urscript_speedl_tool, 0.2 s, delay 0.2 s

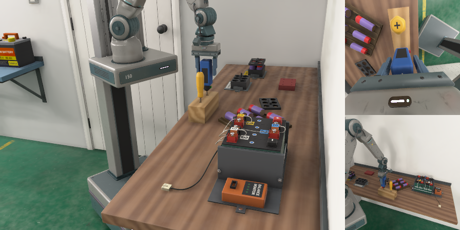R 118 409 1371, 0 100 0, -91 0 41, 60. Base. Camera 583, -2 40 92, 100 6 0

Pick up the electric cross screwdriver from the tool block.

speedl(in_tool([-0.003, 0.000, 0.022, 0.00, 0.00, 0.00]), a=5)
rq_move(116)
set_base([0.000, 0.000, 0.00])
